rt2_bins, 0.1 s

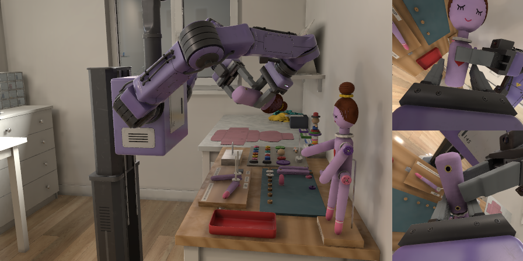R 402 -69 318, -65 30 -70, -45 60 66, 39. L 371 -81 340, 61 -45 -66, 62 -25 74, 62. Base. Camera 451 -1228 438, -20 96 -19, 98 20 -2

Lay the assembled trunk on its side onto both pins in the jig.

0 128 128 128 128 128 128 255 124 137 132 128 130 128 88 128 128 128
